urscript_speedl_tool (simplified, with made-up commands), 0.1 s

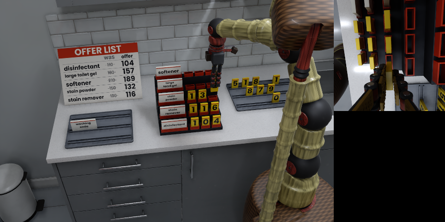R 193 931 1349, 0 100 1, -11 -1 99, 11. Base. Camera 1142, -2 63 78, 100 3 0

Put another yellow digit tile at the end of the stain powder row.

speedl(in_tool([0.010, -0.001, 0.037, 0.00, 0.00, 0.00]), a=5)
rq_move(255)
set_base([0.000, 0.000, 0.00])
